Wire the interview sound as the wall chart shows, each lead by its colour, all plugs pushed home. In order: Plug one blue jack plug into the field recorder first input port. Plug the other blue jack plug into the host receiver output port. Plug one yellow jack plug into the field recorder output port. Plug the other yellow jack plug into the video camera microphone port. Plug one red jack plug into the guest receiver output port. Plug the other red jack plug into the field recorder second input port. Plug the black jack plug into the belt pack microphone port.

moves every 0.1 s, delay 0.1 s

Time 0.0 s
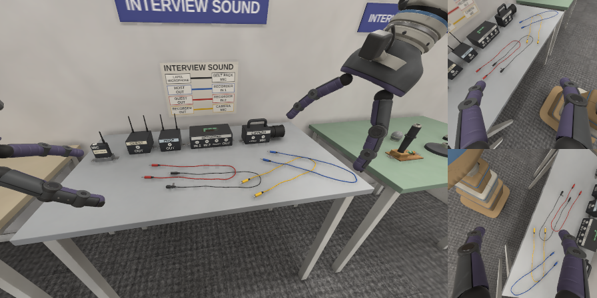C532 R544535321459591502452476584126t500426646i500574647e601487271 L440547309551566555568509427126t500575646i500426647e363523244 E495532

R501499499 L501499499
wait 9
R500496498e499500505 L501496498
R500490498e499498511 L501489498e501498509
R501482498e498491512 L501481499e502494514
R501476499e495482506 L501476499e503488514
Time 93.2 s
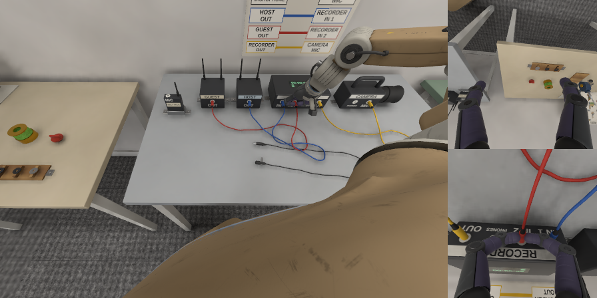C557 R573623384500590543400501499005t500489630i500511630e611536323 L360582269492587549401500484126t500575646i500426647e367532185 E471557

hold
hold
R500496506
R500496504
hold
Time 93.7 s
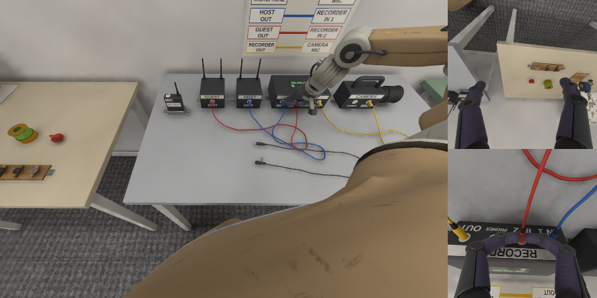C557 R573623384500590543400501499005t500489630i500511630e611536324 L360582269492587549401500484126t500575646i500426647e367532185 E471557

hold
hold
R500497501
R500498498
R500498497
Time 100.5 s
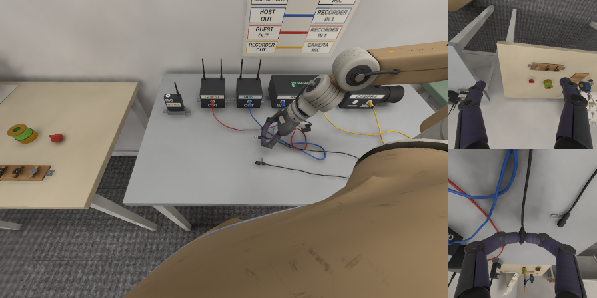C557 R532621341454588508488503401005t500488630i500510630e614538321 L360582269492587549401500484126t500575646i500426647e367532184 E471557

R474477507516484496500t500507496i500488493
R473476507517483496500e474487522
R473476507518482495500e470485522
R472477508518482495500e467484521
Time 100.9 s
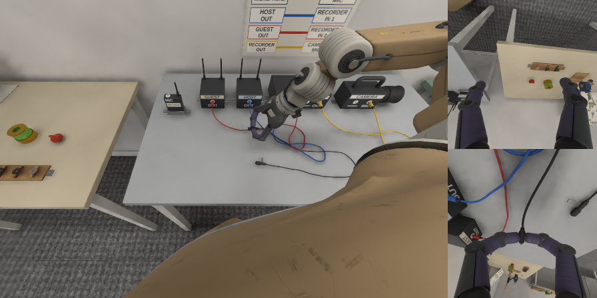C557 R522612344456588517511524403005t500488630i500510630e605535328 L361582269492587549401500484126t500575646i500426647e368532184 E471557

R472478507517483495500
R473478508517483496500
R474480508518482496500
R474481509518482495500
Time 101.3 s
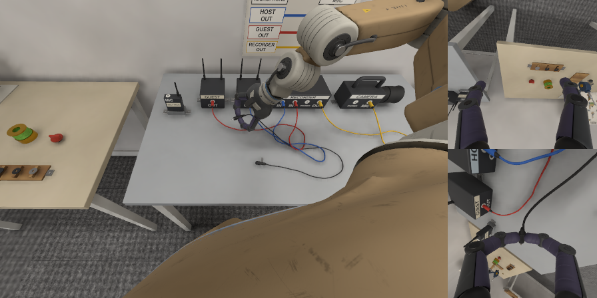C557 R510602348457586528537546419005t500488630i500510630e592528336 L361582269492587549401500484126t500575646i500426647e368532184 E471557

R474481509517483496500
R475483509517483496500
R475484509518483496500
R475485509518483496500
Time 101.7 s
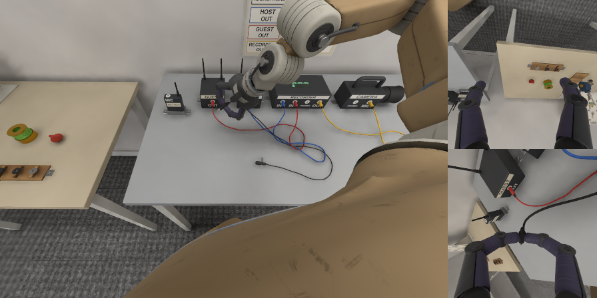C557 R499595353454580538559560446005t500488630i500510630e581524339 L361582269492587549401500484126t500575646i500426647e368532184 E471557

R476485510517482496500
R476486511517482496500i500487492
R476487511518483496500e487498502
R476489511518482496500t500509494i500485490
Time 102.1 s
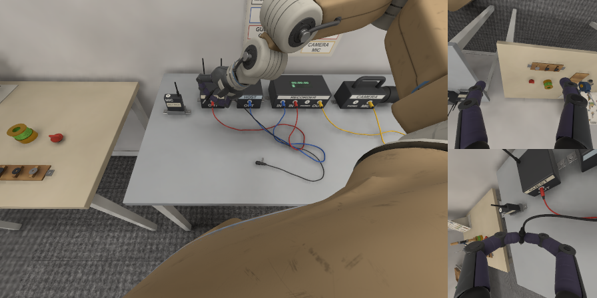C557 R487589358448573545573565480005t500488630i500510630e574522341 L361582269492587549401500484126t500575646i500426647e368532183 E471557

R477490511518482496500t500511493i500482488
R478491511517483496500t500513492i500480486
R478492512518483496500t500514490i500478483
R478493513518482496500t500516489i500476481
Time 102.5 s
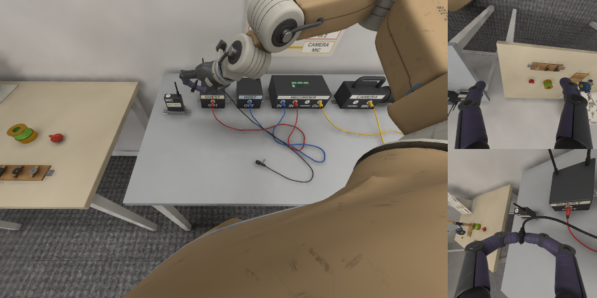C557 R476585363441565548579560517005t500488630i500510630e570523342 L361582269492587549401500484126t500575646i500426647e368532183 E471557

R479495513517482496500
R480496513517482497500t500517489i500474481
R480498513518482497500i500474480
R480500513518482496500
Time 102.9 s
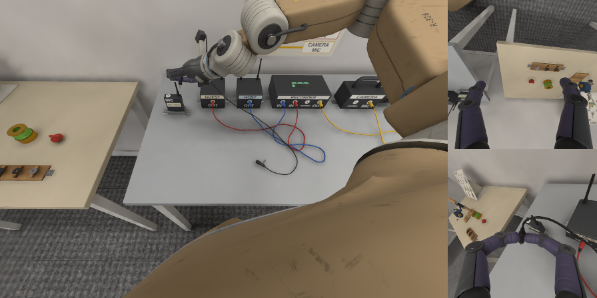C557 R466583369432557547573545551005t500489630i500510630e568526342 L361582269492587549401500484126t500575646i500426647e368532183 E471557

R481501513517482496500
R482504514517482496500
R482506514517482496500e486507501
R483510514517482496500t500518487e483508501
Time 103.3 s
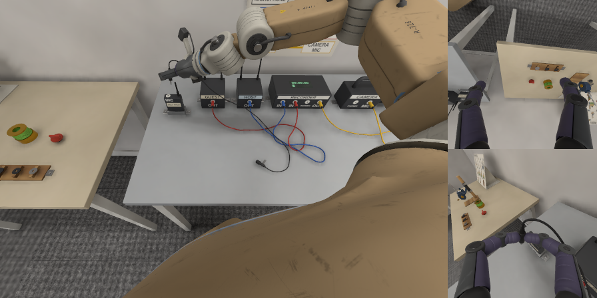C557 R457583375424550542558524578005t500489630i500510631e564530343 L361582269492587549401500484126t500575646i500426647e368532183 E471557

R485512514517483497500e482511501
R488517513513487498500
R491520510507492499500
R494519508503496499500
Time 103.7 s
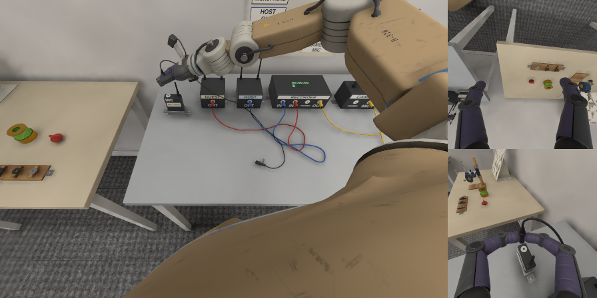C557 R449589381418546534539501592005t500489630i500510631e557533343 L361582269492587549401500484126t500575646i500426647e368532183 E471557

R498516504501499500500
R500511501t500516488i500475481
R501505500t500513491i500479486
R502502500t500509494i500485491
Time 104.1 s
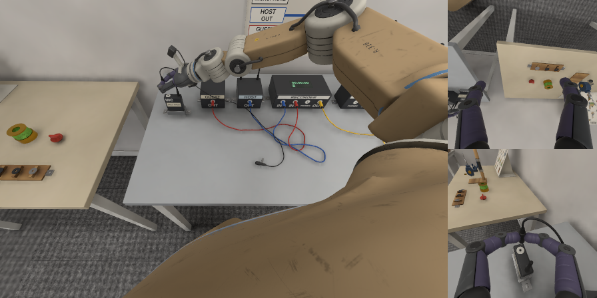C557 R447596383417546532535498594005t500489630i500510631e553539343 L361582269492587549401500484126t500575646i500426647e368532183 E471557

Rt500509495i500486492
hold
hold
hold
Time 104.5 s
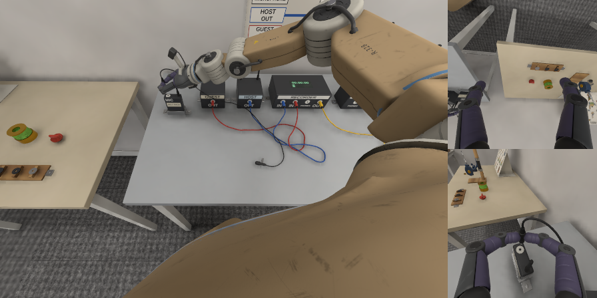C557 R447597383417546532535498593005t500489631i500510631e553539343 L361582269492587549401500484126t500575646i500426647e368532183 E471557

hold
hold
R502498499
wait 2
R502503499
R503507498
R503509498
R502509498
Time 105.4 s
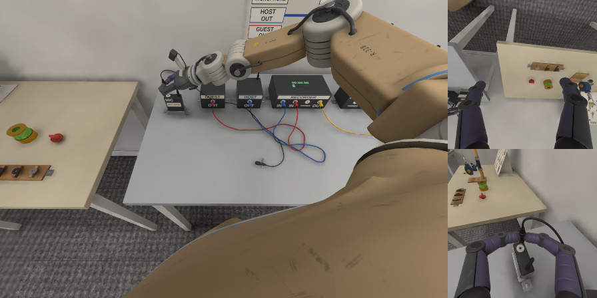C557 R447599383417546532535498593005t500489631i500510631e553540343 L361582269492587549401500484126t500575646i500426647e368532183 E471557

R501507499
R501504499
R502503499
R502503499
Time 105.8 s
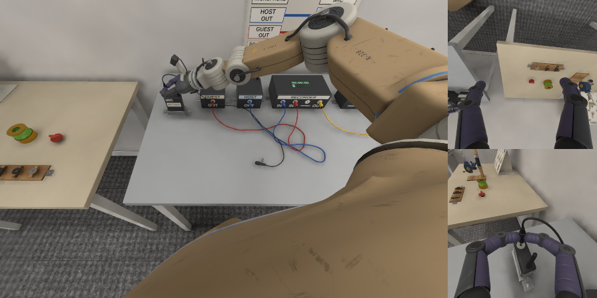C557 R447602383417546532535498593005t500489631i500510631e552543342 L361582269492587549401500484126t500575646i500426647e368532183 E471557

R502503499
R501502499
R502503499
R502505499t500510493i500484490
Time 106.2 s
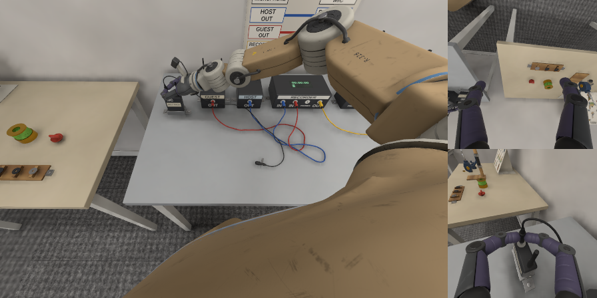C557 R447604383417545532536498593005t500489631i500510631e552544342 L361582269492587549401500484126t500575646i500426647e368532183 E471557

R502506499t500511492i500482488
R502507499t500513491i500479486
R502506499t500515490i500477484
R503507499t500516488i500475481
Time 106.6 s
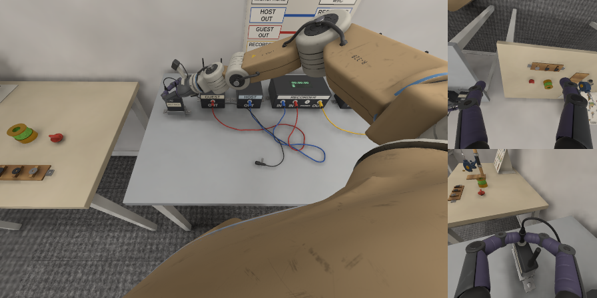C557 R447605383417545532535498593005t500489630i500510631e551545342 L361582269492587549401500484126t500575646i500426647e368532184 E471557

R503508499t500518487i500473479
R503509499
R504510499
R504511499
